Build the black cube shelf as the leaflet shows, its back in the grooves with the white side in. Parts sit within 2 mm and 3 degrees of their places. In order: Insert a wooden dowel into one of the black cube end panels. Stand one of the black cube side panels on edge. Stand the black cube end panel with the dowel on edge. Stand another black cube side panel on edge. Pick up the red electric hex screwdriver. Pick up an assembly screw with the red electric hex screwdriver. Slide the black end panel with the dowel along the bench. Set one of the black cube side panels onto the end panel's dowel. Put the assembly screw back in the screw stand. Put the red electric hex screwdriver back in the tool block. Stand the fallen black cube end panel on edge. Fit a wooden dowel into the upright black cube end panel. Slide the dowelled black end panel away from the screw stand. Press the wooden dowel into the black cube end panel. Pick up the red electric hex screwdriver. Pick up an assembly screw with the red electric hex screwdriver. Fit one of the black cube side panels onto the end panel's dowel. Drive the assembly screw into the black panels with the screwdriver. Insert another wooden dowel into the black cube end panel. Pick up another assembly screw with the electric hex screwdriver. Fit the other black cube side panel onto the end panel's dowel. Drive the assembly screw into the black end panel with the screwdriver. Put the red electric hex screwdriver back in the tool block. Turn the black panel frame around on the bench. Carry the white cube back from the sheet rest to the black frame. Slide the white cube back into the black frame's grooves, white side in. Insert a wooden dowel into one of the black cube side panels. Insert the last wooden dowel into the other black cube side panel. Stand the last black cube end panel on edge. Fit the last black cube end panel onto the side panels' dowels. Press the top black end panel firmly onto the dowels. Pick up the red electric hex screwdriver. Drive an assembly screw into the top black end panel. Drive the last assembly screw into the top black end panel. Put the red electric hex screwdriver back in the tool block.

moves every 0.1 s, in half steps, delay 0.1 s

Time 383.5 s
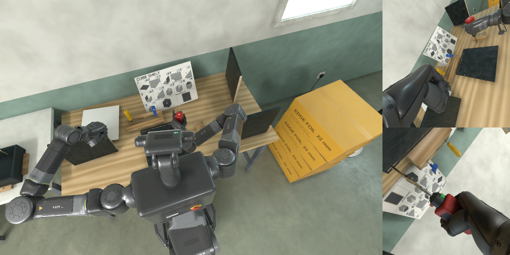C560 R484760425529498596404501529000t516533621i522553623m505544619r488548620l473592608e556724399 L386731369500600500456500410000t521456580i517452625m506456574r490460567l478461559e345700279

R596498569500534500500e549486483
R596500569500534500500e545482485
R596500569500532500500e542486483
R594502568500532500500e535486485
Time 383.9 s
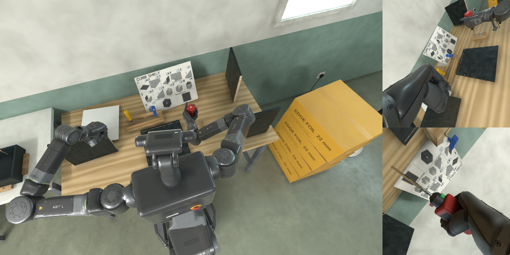C560 R503760438550498586414501550000t516533621i522553623m505544619r488548620l473592608e566721396 L386731369500600500456500410000t521456580i517452625m506456574r490460567l478461559e345700279

R593508567500532500500e530494485
R573522553500526500500e515502491
R543538530499514502500t500529489r501494497e501514496
R514538508e490518500
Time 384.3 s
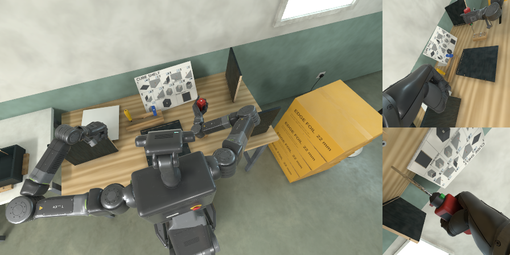C560 R520763450566497575425501566000t516533621i522553623m505544619r488548620l473592608e571720393 L386731370500600500456500410000t521456580i517452625m506456574r490460567l478461559e345700279

R501524498e492512501
hold
hold
hold
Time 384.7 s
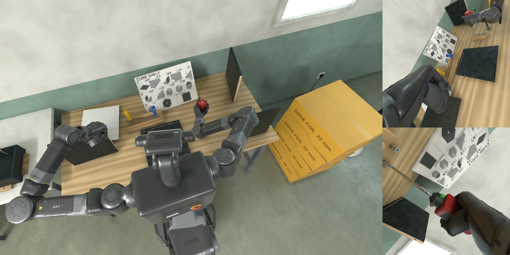C560 R520767450566497575425501566000t516533621i522553623m505544619r488548619l473592608e570722393 L386731369500600500456500410000t521456580i517452625m506456574r490460567l478461559e345700279

hold
hold
R498496499
hold
hold
R501498498
Rt501530488l500501500
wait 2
Rl501502499
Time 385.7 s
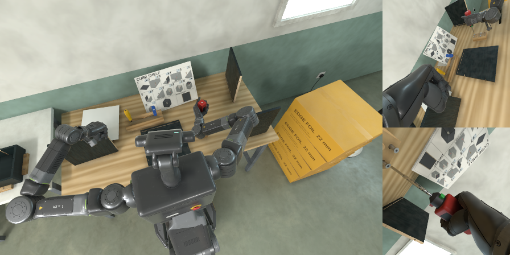C560 R520767450566498575425501566000t516533621i522553623m505544619r488548619l473593608e570722393 L386731370500600500456500410000t521456580i517452625m506456574r490460567l478461559e345700279

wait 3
R503500500
R503502500499500502500
R503502500
R503500500
R503500500499502502500
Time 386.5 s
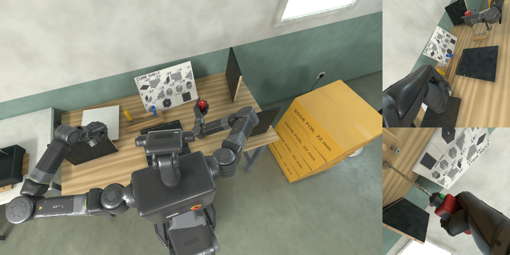C560 R520768450566498575425501566000t516533621i522553623m505544619r488548619l473593608e570722393 L386731370500600500456500410000t521456580i517452625m506456574r490460567l478461559e345700279

R501502498
R500504497
R500506497
R501506498
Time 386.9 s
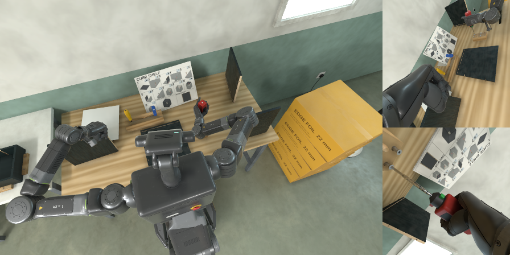C560 R520769450567498575425500567000t516533621i522553623m505544619r488548619l473593608e570723393 L386731369500600500456500410000t521456580i517452625m506456574r490460567l478461559e345700279

R501510498
hold
R501512498
hold
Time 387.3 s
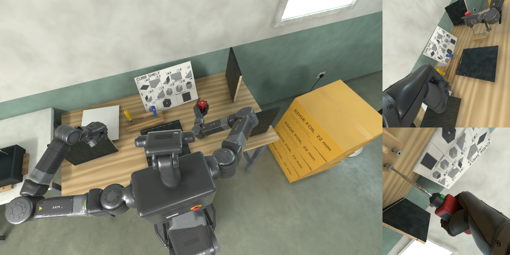C560 R520770450567499575425500567000t515533621i522553623m505544619r488548620l473593608e570723393 L386731369500600500456500410000t521456580i517452625m506456574r490460567l478461559e345700279

hold
hold
hold
hold
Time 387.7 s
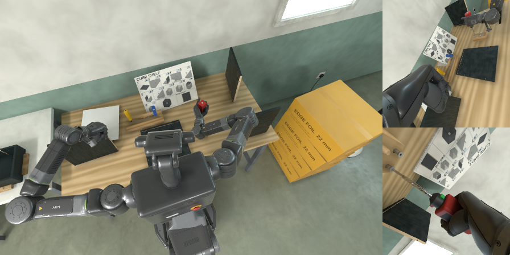C560 R520770450567499575425500567000t515533621i522552623m505544619r488549620l473594608e570723393 L386731369500600500456500410000t521456580i517452625m506456574r490460567l478461559e345700279

Rl500502499
hold
hold
hold
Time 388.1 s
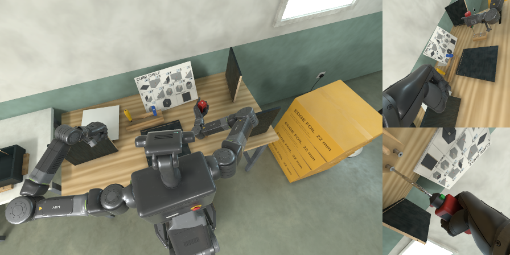C560 R520770450567499575425500567000t515533621i522552623m505544619r488549620l473594607e570723393 L386731369500600500456500410000t521456580i517452625m506456574r490460567l478461559e345700279

hold
hold
hold
R501506498
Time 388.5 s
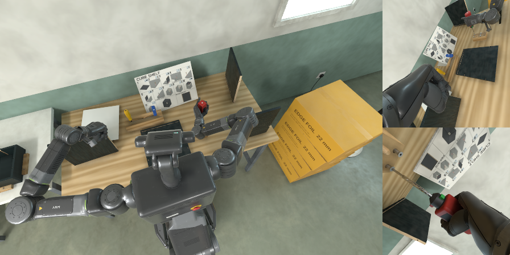C560 R520770450567499575425500567000t515533621i522552623m505544619r488549620l473594607e570723393 L386731369500600500456500410000t521456580i517452625m506456574r490460567l478461559e345700279

R501496498
R501484498500498497500t503529488r502493496l500501500
R503466500
R503450500r501494497l500502499
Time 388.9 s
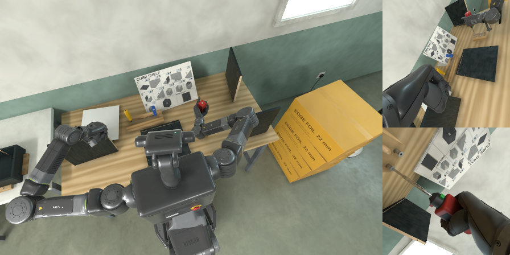C560 R520769450566499575425501566000t516533621i522553623m505544619r488548619l473594607e570723393 L386731369500600500456500410000t521456580i517452625m506456574r490460567l478461559e345700279

R501444498t502529489i497481491r500497498l500503499
R501444498l500504498e513470500
R501446498e513468500
R501452498
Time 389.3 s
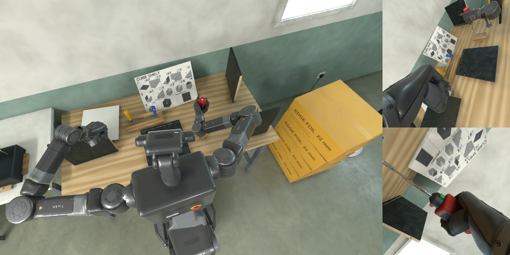C560 R520760450566498575425501566000t516534621i522553623m505544619r488549619l473598606e573718393 L386731369500600500456500410000t521456580i517452625m506456574r490460567l478461559e345700279

R501468498t502529488l499500500
hold
Rm500499499
hold
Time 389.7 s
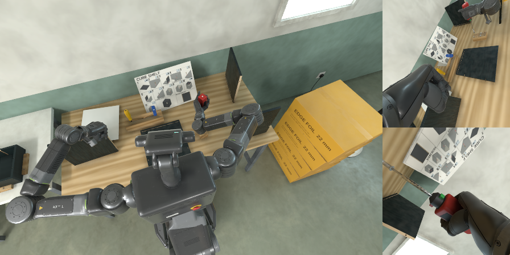C560 R521754450566498575425501566000t516534621i522553623m505543619r488549618l473596606e575715392 L386731370500600500456500410000t521456580i517452625m506456574r490460567l478461559e345700279

hold
hold
Rm500498499l500501500
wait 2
Rr500497499l500502499
R498494496499496502500 L494498498
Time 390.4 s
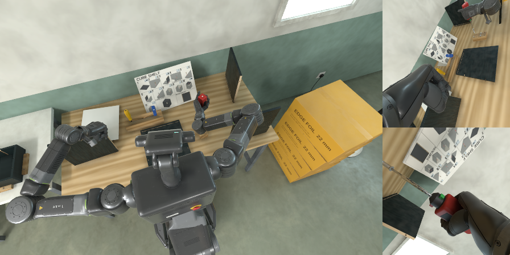C560 R521754450566498575425501566000t515534621i522553623m504543618r488549618l473597606e575715392 L386731370500600500456500410000t521456580i517452625m506456574r490460567l478461559e345700279

R496486492499488502500 L475496496
R494474485499480502500m501498499l500502499 L454494494500498500500
R489466478500470500500 L434492490
R487460474500464500500 L420492487500498500500
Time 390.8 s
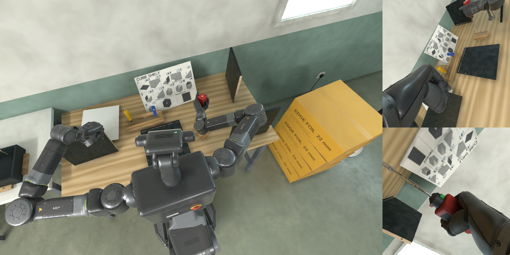C560 R519751449559498581419501559000t515534621i522553623m505543618r488549619l473600605e578713391 L380730369500600500457500410000t521456580i517452625m506456574r490460567l478461559e345700277

R486460473499460502500 L413490487500498500500
R487458474499460502500 L415490488500496500500
R487458474499460502500m499497498l500501500 L416490489
R487458474499462502500 L416492489
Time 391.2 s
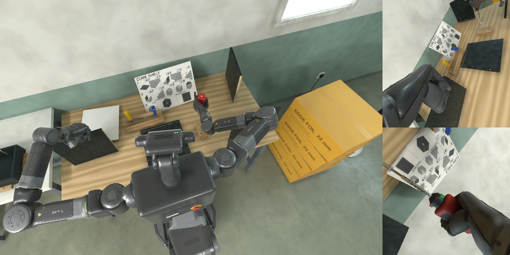C560 R515744444536499593407501536000t515534621i522552623m506543618r488549619l473600604e589708383 L364729367501600500458500409000t521456580i517452625m506456574r490460567l478461559e346700272

R486458476499462502500 L414492489500498503500
R486460476499462502500m499497497r501496498l500498501 L414492489500496503500
R488460477499460502500 L414490489
R488458477500460500500 L416490489500498500500
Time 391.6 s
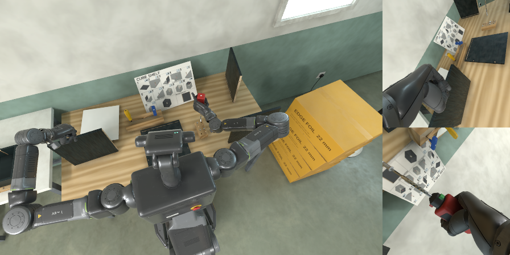C560 R512736440511499599401500511000t515534621i522552623m506542618r488549619l473599605e599705371 L347727365500600500460500408000t521456580i517452625m506456574r490460567l478461559e346700271

R486458479500460500500m500497497r500497499l500498501 L416492489500498500500
R485458480499460502500 L415492491
R485460480499460502500 L414492492499496502500
R487462482499464502500 L421492493
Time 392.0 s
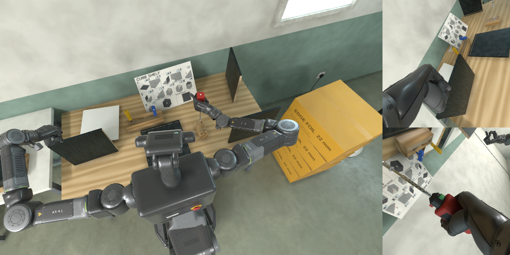C560 R508729435485499599401500485000t515534621i522552623m505541616r488549619l473597606e605703360 L331726362501600500461501408000t521456580i517452625m506456574r490460567l478461559e346701273

R490470484498470499500r501496498l500499501 L437492493
R492474488497476500500 L451492494
R495478491499478502500 L455494495502498501500e498494519
R495478491499480502500i498480491l500501500 L457496496e496492517
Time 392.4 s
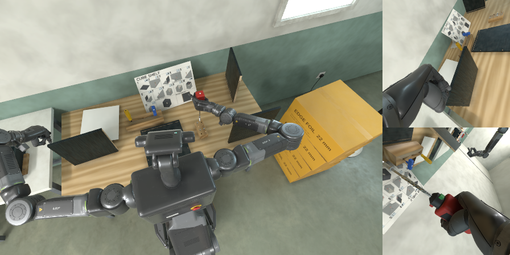C560 R505723432466499594406500466000t515534621i522552623m505541616r488549619l473596607e608703355 L318725361500600500462500407000t521456580i517452625m506456574r490460567l478461559e345701278

R495480491500480500500e501496496 L458496495e499492520
R492480491500482500500e501502498 L460494496499498502500
R493480492499482502500r500498499l501498501 L460494496
R492480491497482500500 L463494495
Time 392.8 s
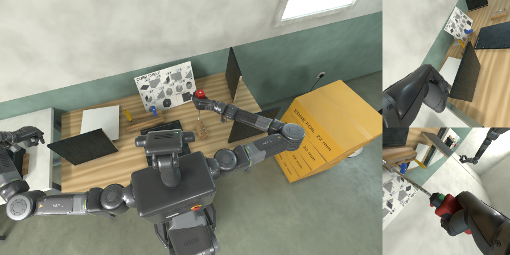C560 R503719430455499589411500455000t515534621i520553623m505541616r489548618l473596607e608702354 L310724360500600500464500407000t521456580i517452625m506456574r490460567l478461559e345699282

R492480491498480499500 L463494495
R493486492497482497500 L465496495500498500500
R497492495 L478496498
L493498499
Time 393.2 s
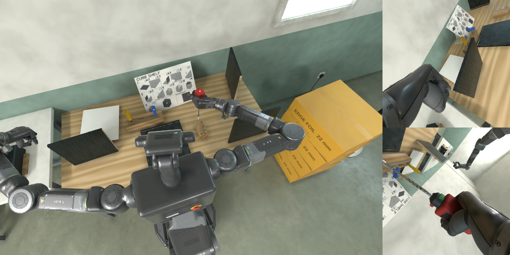C560 R502716428444500583417500444000t515534621i520553623m505541616r488548618l473595607e608702354 L303724359500600500464500407000t521456580i517452625m506456574r490460567l478461559e345699288

hold
hold
hold
hold
R500502500 L499498502
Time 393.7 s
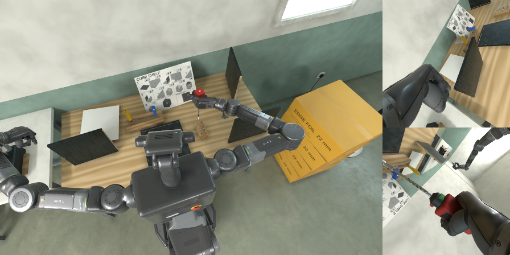C560 R501716428444500583417500444000t515534621i520553623m505541616r488548618l473595607e608702354 L302723359500600500464500407000t521456580i517452625m506456574r490460567l478461559e345698289

hold
Ri500479490m500498499r501498500l499499500
hold
hold
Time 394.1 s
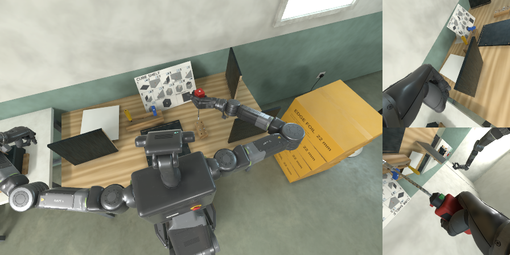C560 R501717428444500583417499444000t515534621i520553623m505541616r488549619l473595607e608702355 L302724359500600500464500407000t521456580i517452625m506456574r490460567l478461559e345698290

Rm500497498r500497499l500499501
Rm499502503 Lt500499501i500498501
Lt500500513i499486503m500500508r500500502l500500501
Lt498514535i500466504m499491529r499503518l501503510
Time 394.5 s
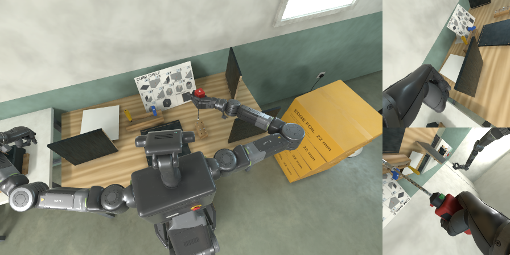C560 R501717428444500583417499444000t515534621i520553623m505543618r488549619l472592608e608702355 L302723359500600500464500407000t521456581i517451625m506456575r490460567l478461559e345698290

Rm500498499l500498501 Lt495542541i501456502m498463546r498481546l499495534
Lt495552527i504459498m498441539r497448551l495465547
Rm501497497l501499500 Li502475496m499449518r498434531l493436530
Lt499519498i503485496m500476502l496447508
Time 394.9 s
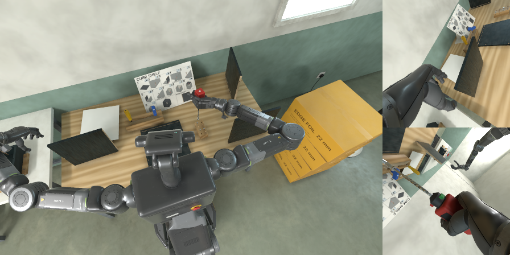C560 R501717428444500583417499444000t515534621i520553623m504542619r488548619l472591609e608702355 L302723359500600500464500407078t516501626i519405627m504410626r488427621l475441606e345698290

Rl501501500 Lt500507498m500491499r500480498l499473495
Li501493498r500493499l500489495
hold
Lr500499500
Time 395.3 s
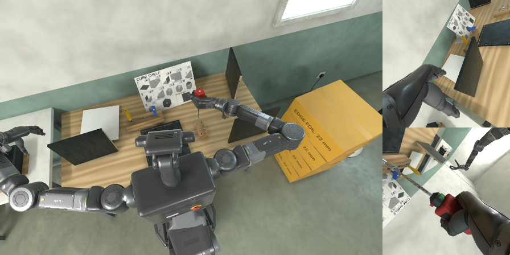C560 R501717428444500583417499444000t516534621i520553623m505542617r488548619l473591608e608702355 L302723359500600500464500407096t515512623i521396625m504394625r487393622l472398604e345698290

hold
hold
Ri500480491m500497498r500498500l500499500 B498499500
B490498497
B478495494
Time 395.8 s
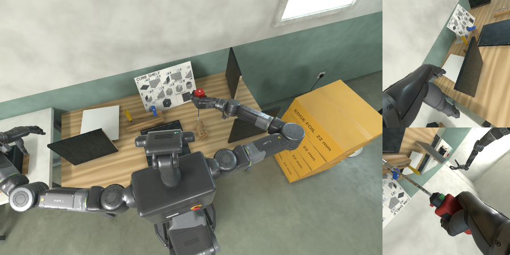C560 R502717428444500583417499444000t516534621i520553623m505541617r488549620l473591608e608702354 L302724359500600500464500407096t515512623i521394624m504394625r487393622l472396602e345698290

Rr501495498l500498501 B465492490
B454488488
B445487486
Rm500496497r500496499l500501500 B442486485
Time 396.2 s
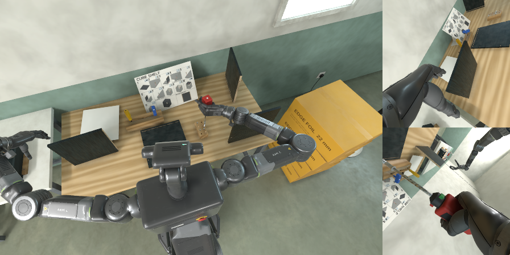C560 R513717414447500585415500447000t516533621i520553623m505541617r488549620l473590609e617702339 L312724351500600500462500408096t515512623i521394624m504394625r487393622l472396602e351698281

B442487484
B445487485
Rt501529488i499481491r501495498l500501500 B452489487
B463491490
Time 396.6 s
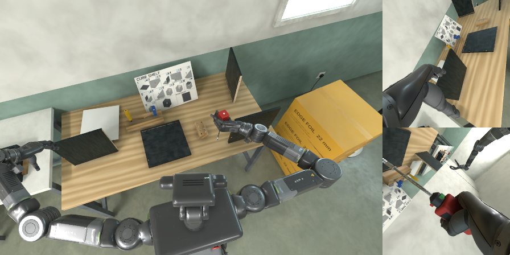C560 R532716391450500587413499450000t516533621i520553623m505541616r488549620l472591609e631702313 L328723337500600500458500409096t515512623i521394624m504394625r487393622l472396602e364698267

B474494493
Ri498483493l501499500 B487497497
B499497496
B506492488
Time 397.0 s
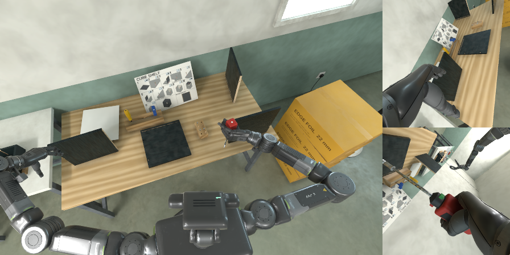C560 R539716382452500588412499452000t516533621i520553623m505541616r488549621l473591608e637702300 L334723331500600501456500410096t515512623i521394624m504394625r487393622l472396602e369698260

Ri500480490m500496496l500498501 B511484477
R507500501500500500500 B514476466
B518469457
Ri499483493l500501500 B521462447
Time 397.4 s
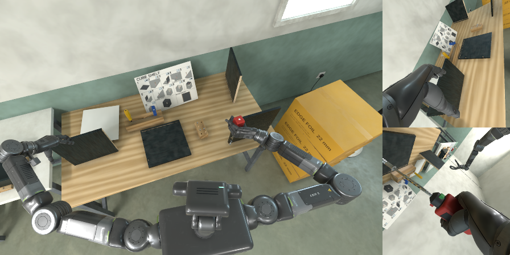C560 R552716386459500591409500459000t516533621i520552622m505540615r488549620l473590609e644702297 L344724351500600500450500414096t515512623i521394624m504394625r487393622l472396602e374698272

B524456439
B526452432
B528448426
B530444421
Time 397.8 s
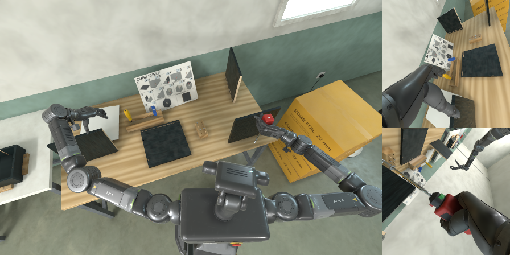C560 R590717390475500597403500475000t516533621i523553623m505540615r488549620l473591608e663702286 L379723392500600500435500424096t515512623i521394624m504394625r487393622l472396602e393698306

B532441418
B532440416
B532440416
B532440416
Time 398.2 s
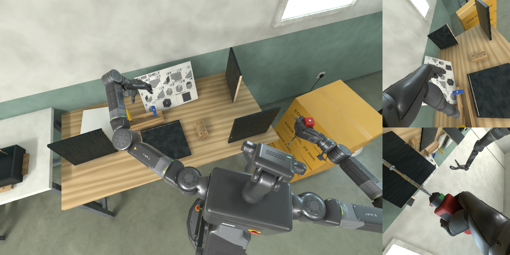C560 R633717385496500600400500496000t516533621i523553623m505540615r488549620l473591608e686702266 L427724431500600500421500439096t515512623i521394624m504394625r487393622l472396602e427698349

B531442418
B529445422
B528448427
Ri496483493r501494497l500501500 B526452433
